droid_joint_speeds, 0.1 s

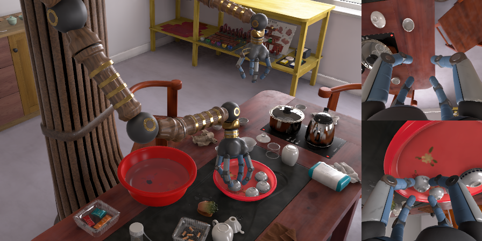R joints 15 39 -85 79 16 -96 72, 648 -17 36, 27 -35 -90, 95 -8 31, 56, tips 0 -37 179, 38 0 179, 0 38 179, -38 0 179. L joints 89 77 -104 101 74 -79 38, 531 604 218, 0 0 -100, -93 -38 0, 72, tips 0 46 179, 46 0 179, 0 -46 179, -45 0 179. Torso joints 478. Base. Camera 955 -1294 1108, -34 78 -52, 91 41 2

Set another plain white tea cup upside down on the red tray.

[0.11, 0.06, -0.03, 0.00, 0.04, 0.05, -0.09, 0.71, 0.000, 0.000, 0.000, 0.000, 0.000, 0.000, 0.000, 0.000, 0.000, 0.000, 0.000, 0.000, 0.00, 0.01, 0.01, 0.01, 0.01, -0.01, 0.00, 0.63, 0.000, 0.000, 0.000, 0.000, 0.000, 0.000, 0.000, 0.000, 0.000, 0.000, 0.000, 0.000, -0.011, 0.000, 0.000, 0.00]
